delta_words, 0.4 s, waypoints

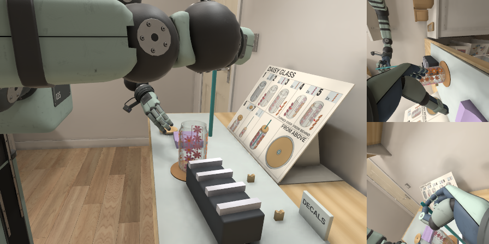R 60 1 468, -32 2 95, 94 10 32, 0, tips 15 30 89, 16 44 91, 5 38 53, -8 36 47. L -46 258 704, 68 72 -12, -2 19 98, 81, tips 13 11 103, 18 -90 104, 3 -90 105, -11 -90 102. Base. Camera 356, 1 32 95, 100 -3 0

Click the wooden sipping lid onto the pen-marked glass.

R right 0t501504498i501494497m500500500r500500500 L left 3 down 10 away 73 tipnear 5 ccw 21 tipleft 18t500500500i500499500m500500500 B500500500
